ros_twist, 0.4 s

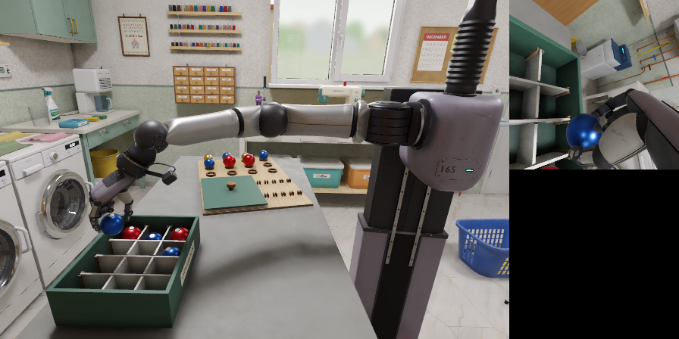R 321 -750 1004, -13 -16 -98, 77 -64 0, 28, tips 12 11 104, 13 67 106, 5 36 57, -8 35 51. Base. Camera 793 -377 1315, -93 -13 -34, -15 99 2

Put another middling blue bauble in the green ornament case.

twist: {linear: {x: -0.021, y: -0.007, z: -0.075}, angular: {x: 0.00, y: 0.00, z: 0.00}}
gripper: {position: 0.013}
thumb: {thumb_x: 0.003, thumb_y: 0.000, thumb_z: 0.001}
index: {index_x: 0.000, index_y: 0.000, index_z: 0.000}
middle: {middle_x: 0.000, middle_y: 0.000, middle_z: 0.000}
ring: {ring_x: 0.000, ring_y: 0.000, ring_z: 0.000}
cmd_vel: {linear: {x: 0.000, y: 0.000}, angular: {z: 0.000}}
